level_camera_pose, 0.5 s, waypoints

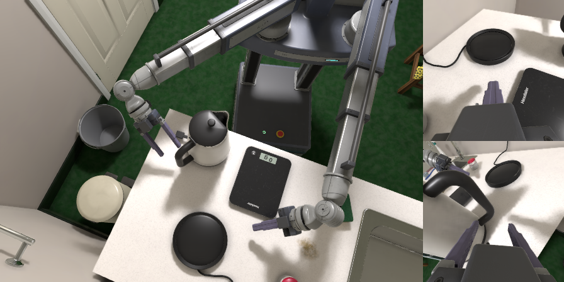R -140 936 264, 53 59 -61, -84 44 -30, 62. L 150 957 9, -72 68 -14, -19 0 98, 0. Camera 1018, 0 96 30, 100 0 0
R465734316553559439416544470062 L537739252428568486481500598000

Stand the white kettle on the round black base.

R477734302553559439415544470062
